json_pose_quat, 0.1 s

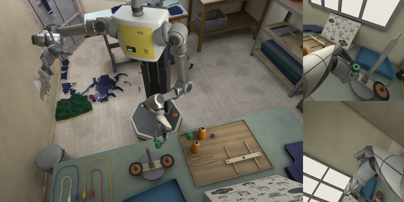R 532 -184 607, 23 97 8, 97 -22 -5, 104, tips 9 -10 133, 25 112 135, 7 113 135, -11 113 131. L 569 289 161, 75 -14 -65, -19 -98 0, 14, tips 15 -29 134, 17 -71 135, 7 -48 68, -12 -47 60. Base. Camera 965 495 1104, -54 -29 -79, -37 92 -9
{"right": {"position": [0.532, -0.184, 0.607], "rotation": [0.471, -0.543, -0.408, -0.563], "gripper": 0.104, "thumb": [0.009, -0.010, 0.133], "index": [0.025, 0.112, 0.135], "middle": [0.007, 0.113, 0.135], "ring": [-0.011, 0.113, 0.131]}, "left": {"position": [0.569, 0.289, 0.161], "rotation": [0.038, 0.903, -0.086, 0.420], "gripper": 0.014, "thumb": [0.015, -0.029, 0.134], "index": [0.017, -0.071, 0.135], "middle": [0.007, -0.048, 0.068], "ring": [-0.012, -0.047, 0.060]}, "base": [0.000, 0.000, 0.000]}

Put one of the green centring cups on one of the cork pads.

{"right": {"position": [0.532, -0.184, 0.606], "rotation": [0.470, -0.543, -0.409, -0.563]}, "left": {"position": [0.578, 0.230, 0.169], "rotation": [0.021, 0.906, -0.050, 0.420], "gripper": 0.000, "thumb": [0.016, -0.043, 0.131], "index": [0.019, -0.057, 0.132], "middle": [0.007, -0.048, 0.067]}}
